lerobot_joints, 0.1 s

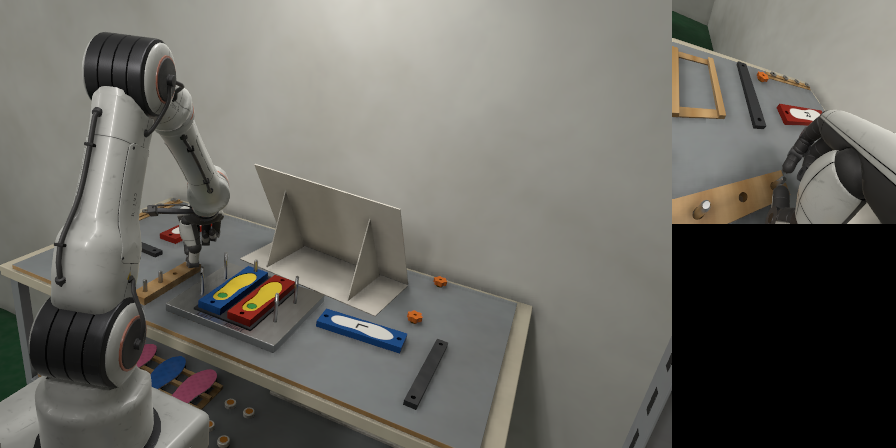R joints -18 17 119 66 21 -97, 586 263 47, 5 5 -100, 70 71 7, 9, tips 24 45 154, 25 89 157, 9 61 105, -14 58 94, -30 55 85. Torso joints 501. Base. Camera -344 -496 683, 85 34 -39, 42 -90 11
{"j1.pos": -17.9, "j2.pos": 17.5, "j3.pos": 118.7, "j4.pos": 66.1, "j5.pos": 21.4, "j6.pos": -97.5, "grip.pos": 7, "thumb_x.pos": 24.4, "thumb_y.pos": 44.6, "thumb_z.pos": 154.4, "index_x.pos": 24.7, "index_y.pos": 88.7, "index_z.pos": 156.7, "middle_x.pos": 8.9, "middle_y.pos": 61.3, "middle_z.pos": 104.9, "ring_x.pos": -13.9, "ring_y.pos": 57.5, "ring_z.pos": 93.6, "little_x.pos": -30.0, "little_y.pos": 55.2, "little_z.pos": 84.9, "t1.pos": 501.2, "forward.pos": 0.0, "left.pos": 0.0, "turn_left.pos": 0.0}

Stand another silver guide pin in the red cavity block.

{"j1.pos": -17.9, "j2.pos": 18.0, "j3.pos": 119.0, "j4.pos": 68.7, "j5.pos": 21.1, "j6.pos": -100.1, "grip.pos": 6, "thumb_x.pos": 24.5, "thumb_y.pos": 44.4, "thumb_z.pos": 154.0, "index_x.pos": 24.4, "index_y.pos": 88.0, "index_z.pos": 156.5, "middle_x.pos": 9.0, "middle_y.pos": 61.7, "middle_z.pos": 104.9, "ring_x.pos": -14.0, "ring_y.pos": 57.7, "ring_z.pos": 93.8, "little_x.pos": -29.8, "little_y.pos": 55.7, "little_z.pos": 84.3, "t1.pos": 501.2, "forward.pos": -0.1, "left.pos": 0.0, "turn_left.pos": 0.0}
